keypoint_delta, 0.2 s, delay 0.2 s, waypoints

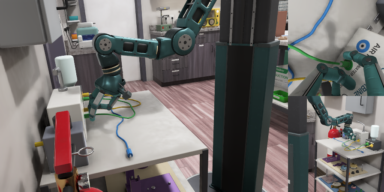R -185 309 724, -48 87 -13, -84 -50 -23, 40, tips 0 29 104, 24 14 152, -24 14 152. Base. Camera 350, -2 33 94, 100 7 0

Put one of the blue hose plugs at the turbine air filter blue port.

R530488509472487483488481481t500501502i500500500m500500500 B500500500
